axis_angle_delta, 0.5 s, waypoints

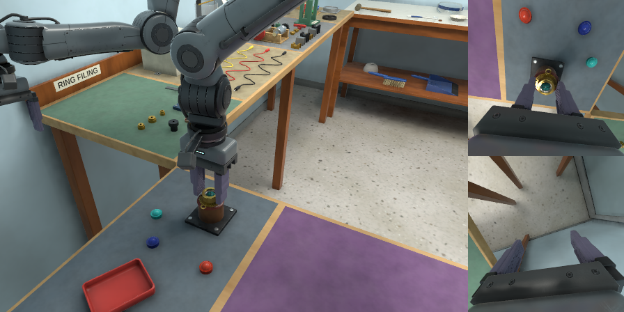R 479 -460 98, 13 10 -99, 99 -12 12, 94. L 416 33 71, 0 0 -100, -2 -100 0, 41. Base. Camera 855 318 515, -73 -39 -57, -47 88 1

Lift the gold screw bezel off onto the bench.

right position: 0.0 0.0 0.0
left position: 0.0 0.0 0.0; rotation: 0.00 0.00 -1.00 60.4
base: 0.0 0.0 0.0
